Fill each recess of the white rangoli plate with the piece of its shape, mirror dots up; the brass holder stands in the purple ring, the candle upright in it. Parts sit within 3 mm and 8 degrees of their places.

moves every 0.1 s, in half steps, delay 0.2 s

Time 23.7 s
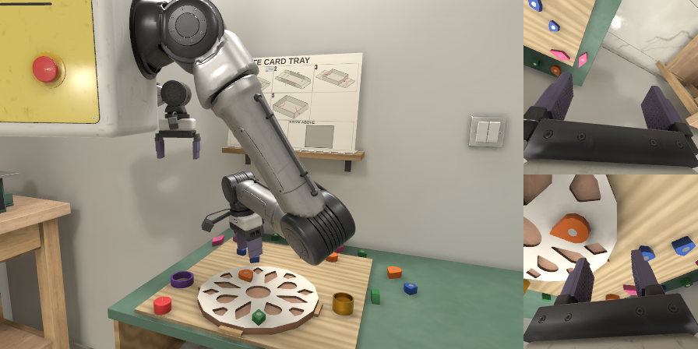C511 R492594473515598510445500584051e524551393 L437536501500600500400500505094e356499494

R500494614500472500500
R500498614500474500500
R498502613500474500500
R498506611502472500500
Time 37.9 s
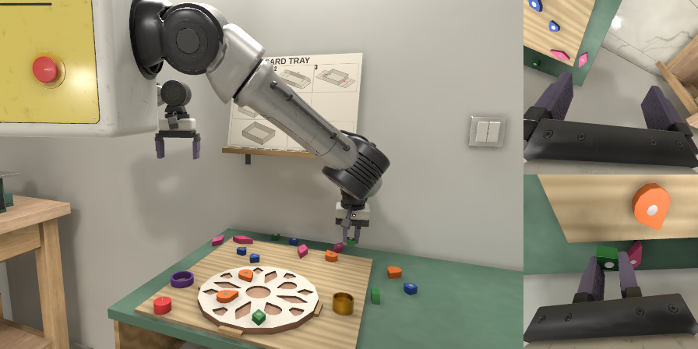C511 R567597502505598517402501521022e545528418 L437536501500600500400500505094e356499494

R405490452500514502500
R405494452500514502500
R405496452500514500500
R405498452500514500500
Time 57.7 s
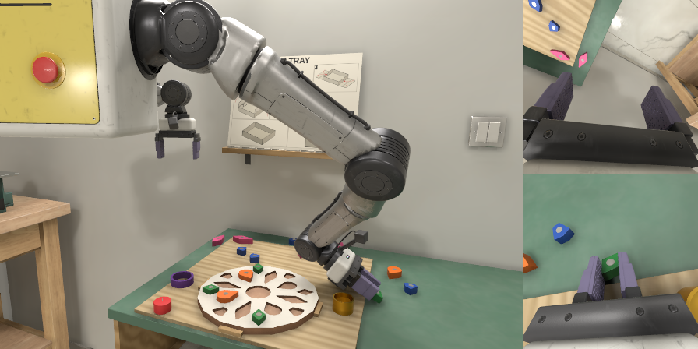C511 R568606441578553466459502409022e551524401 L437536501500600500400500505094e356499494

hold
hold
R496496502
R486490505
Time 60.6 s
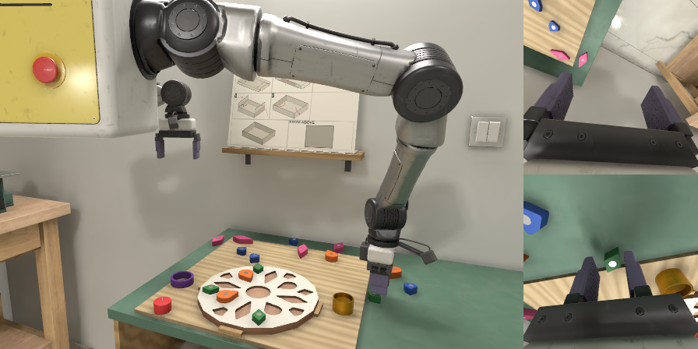C511 R570604441500600500460500408036e565489396 L437536501500600500400500505094e356499494

R498526500
R500522500
R500514500
R500508500500500500464
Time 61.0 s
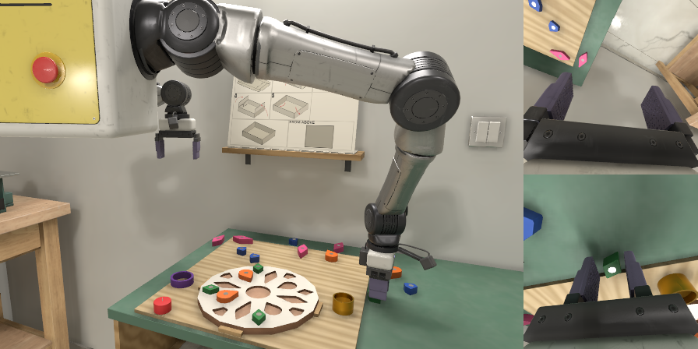C511 R569608440500600500459500409036e564494395 L437536501500600500400500505094e356499494

hold
R500502500
hold
hold
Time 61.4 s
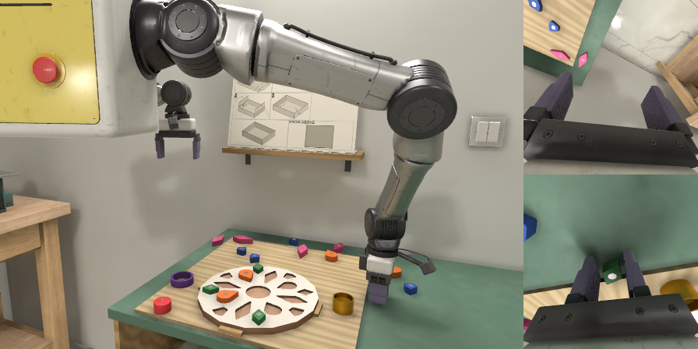C511 R570610440500600500459500409030e563496395 L437536501500600500400500505094e356499494

hold
R500496500
R500478500
R498460500500496500500
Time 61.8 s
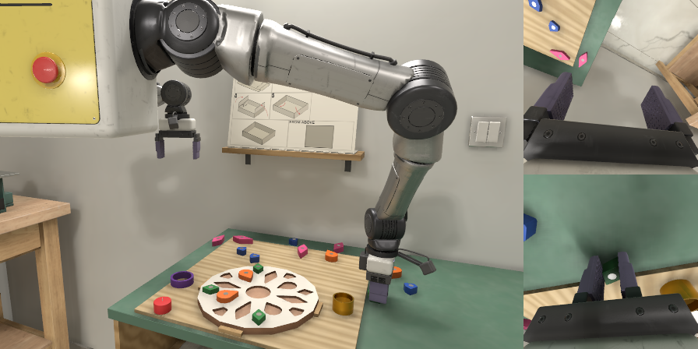C511 R570610440500600500459500409022e563496395 L437536501500600500400500505094e356499494

R482446500500480500500
R460444498500462500500
R432452498500446500500
R411462498498436502500
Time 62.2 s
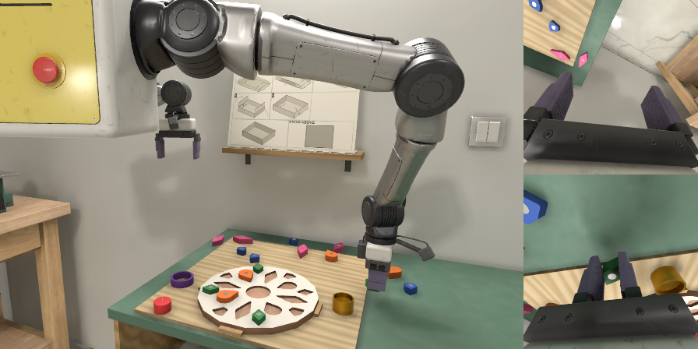C511 R568603440500600500465500406022e565487396 L437536501500600500400500505094e356499494

R397476497498434502500
R395490497500434500500
R402506499500436500500
R410516500500442502500
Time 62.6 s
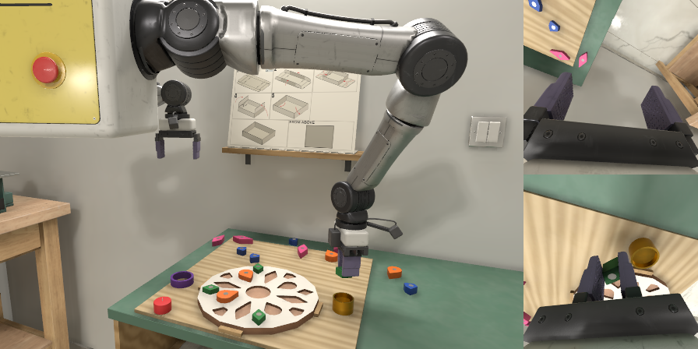C511 R548594440500600500514500401022e566479399 L437536501500600500400500505094e356499494

R428526500500452502500
R450530498500462500500
R474528498500478500500
R492522501
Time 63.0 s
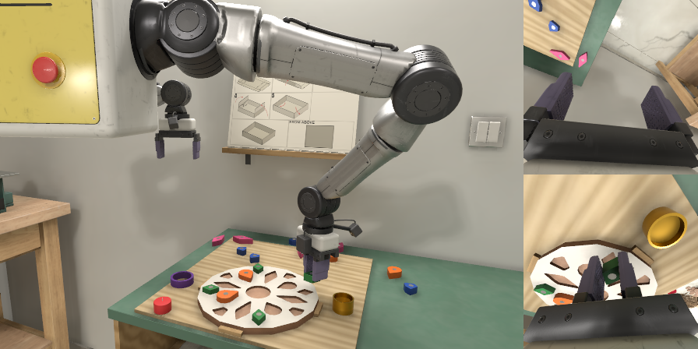C511 R530598440500600500552500415022e565490396 L437536501500600500400500505094e356499494

R500514500
hold
hold
hold
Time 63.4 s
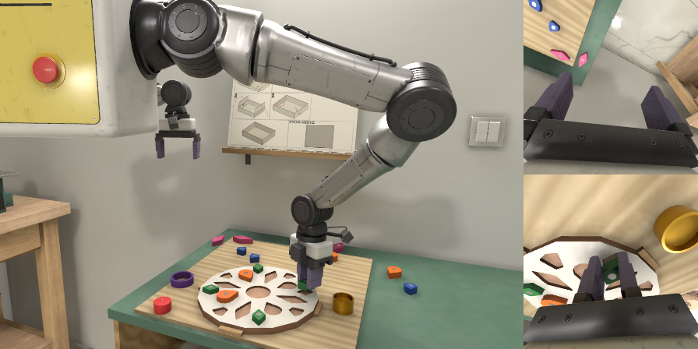C511 R528602440500600500557500418022e563497394 L437536501500600500400500505094e356499494

hold
R500504500
R498508502
R498510502
R498508500
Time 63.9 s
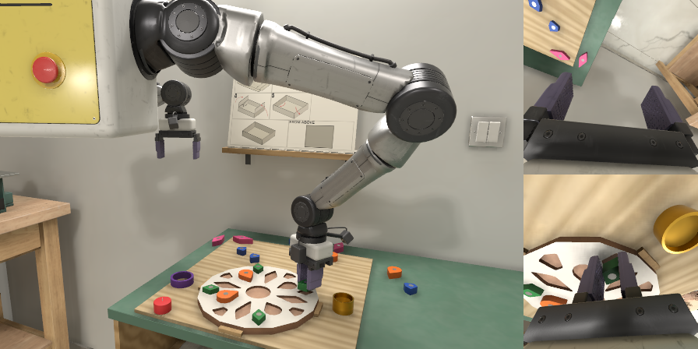C511 R528602440500600500557500418022e563497394 L437536501500600500400500505094e356499494

R500508500
R500508500
R500508500
R500508500
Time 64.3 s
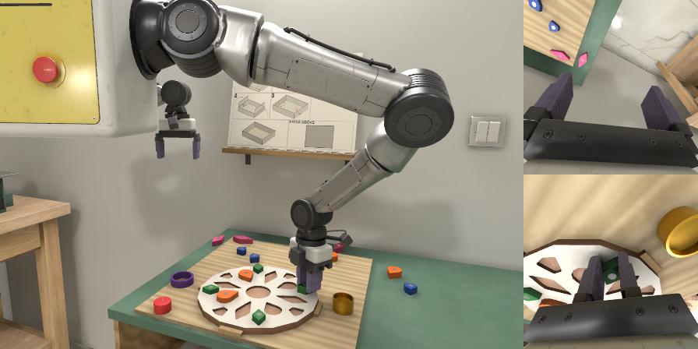C511 R528604440500600500557500418022e562500394 L437536501500600500400500505094e356499494

hold
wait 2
R500500500500498500510
R500500500500498500506
R500500500500500500500
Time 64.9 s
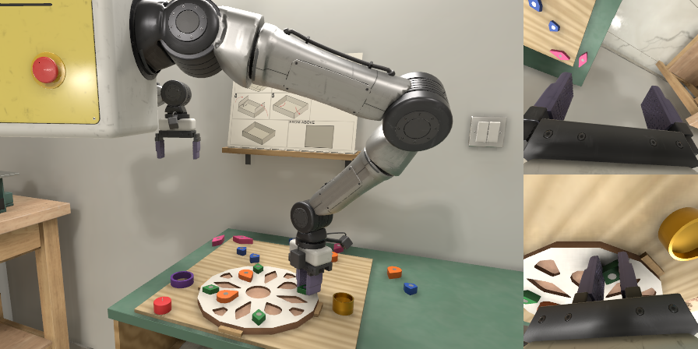C511 R528605440500600500557500418022e562501394 L437536501500600500400500505094e356499494

hold
hold
hold
R500496500
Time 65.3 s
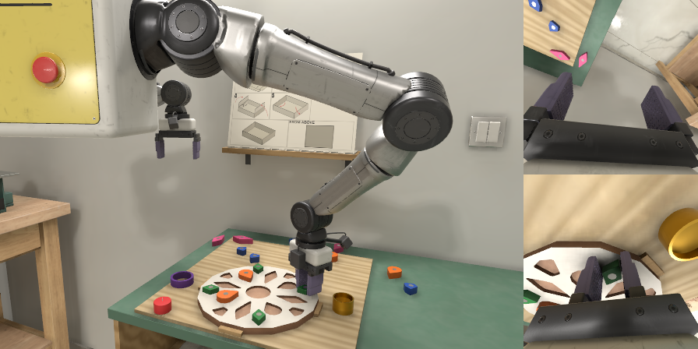C511 R528605440500600500558500418028e562501394 L437536501500600500400500505094e356499494

R500480500
R498464504
R486460521500504500500
R470464543500510500516
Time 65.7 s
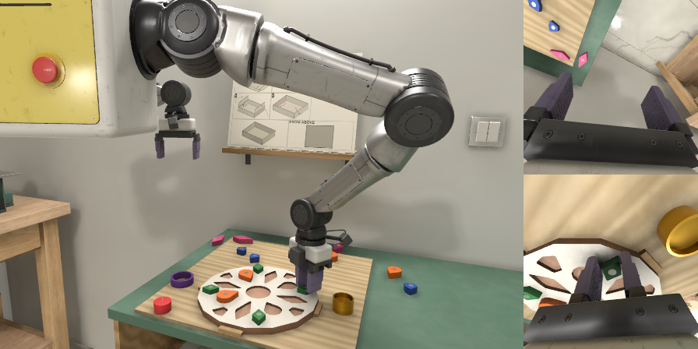C511 R528604440500600500558500418028e562499394 L437536501500600500400500505094e356499494

R451474565500514500500
R445480577500514500500
R441488584500516500500
R441494584500516500500
